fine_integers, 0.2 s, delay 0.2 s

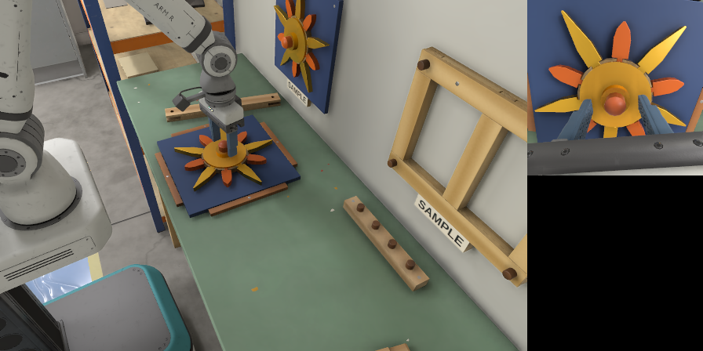R 467 -82 57, 0 0 -100, -11 99 0, 60. Camera 192 -730 639, 36 61 -70, 86 -51 0
46730,-8223,5694,1773,-31329,35,5965

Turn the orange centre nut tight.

46800,-8240,6845,1779,-31327,35,5965
